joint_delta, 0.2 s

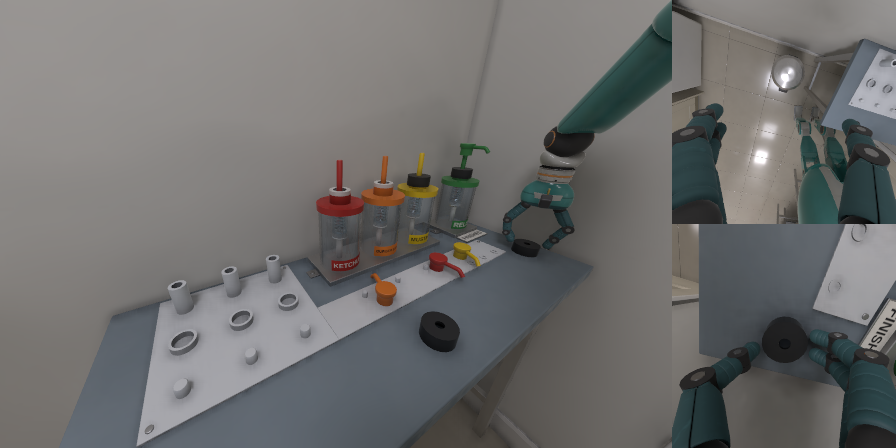R joints 56 102 -115 62 153 -46 -65, 187 -761 33, -1 0 -100, 99 10 0, 54, tips 0 -35 145, 12 36 146, -12 36 146. L joints 116 74 -86 88 -68 97 -51, 490 290 369, 0 0 -100, 0 -100 0, 126, tips 0 75 145, 12 -74 147, -12 -74 147. Torso joints 473. Base. Head -45 24. Camera 174 -65 296, 65 -64 -41, -70 -71 0

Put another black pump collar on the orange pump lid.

R478479503485526511485496t500502501i500496501m500496501 L500501500500500500500500 B500500500 E501500
